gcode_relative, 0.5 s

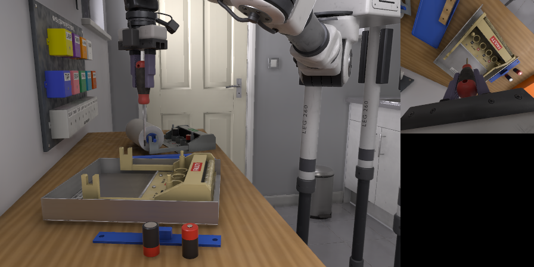R 626 -176 254, 3 2 -100, -45 89 0, 31. Base. Camera 861 564 278, -45 -87 -19, -89 46 -1

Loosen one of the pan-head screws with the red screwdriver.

G91 G1 X34.4 Y92.6 Z-8.8 A-1.3 B1.2 C-52.6 S20.9
